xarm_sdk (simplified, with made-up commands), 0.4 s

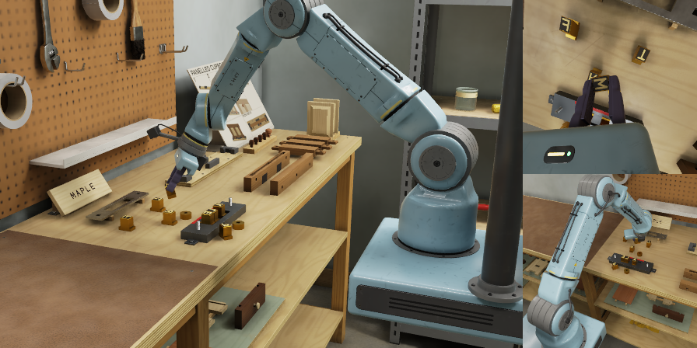R 673 -57 88, 44 23 -87, 51 -86 2, 21. Base. Camera -49 1279 551, 33 -90 -28, -94 -35 1
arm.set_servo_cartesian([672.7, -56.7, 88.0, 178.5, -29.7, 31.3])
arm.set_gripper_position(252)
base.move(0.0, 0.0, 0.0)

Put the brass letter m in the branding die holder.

arm.set_servo_cartesian([614.3, -87.4, 87.6, 183.7, -33.4, 64.4])
arm.set_gripper_position(147)
base.move(0.0, 0.2, 0.0)
